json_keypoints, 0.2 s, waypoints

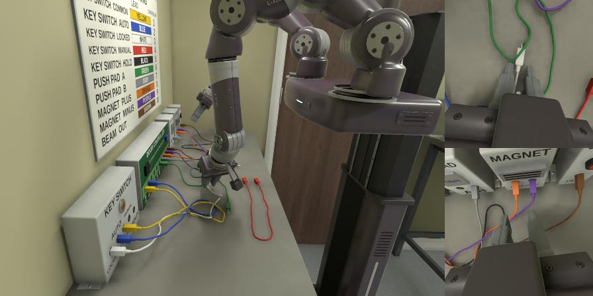R 469 -421 120, 55 6 -83, 8 -100 -1, 27. L 384 24 32, 23 -51 -83, -90 -43 1, 18. Base. Camera 364 727 419, -2 -93 -36, -100 1 4
{"right": {"points": [402.9, -427.5, 219.9, 467.1, -397.2, 120.3, 471.0, -444.1, 119.7]}, "left": {"points": [356.0, 84.4, 132.0, 367.0, 15.4, 32.6, 401.2, 31.8, 32.2]}, "base": [0.0, 0.0, 0.000]}

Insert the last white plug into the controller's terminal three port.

{"right": {"points": [377.1, -389.3, 239.3, 429.2, -346.6, 137.1, 442.8, -393.3, 136.0]}, "left": {"points": [356.6, 85.0, 123.0, 368.1, 16.5, 23.5, 400.6, 32.0, 23.1]}, "base": [0.1, 0.0, 0.000]}
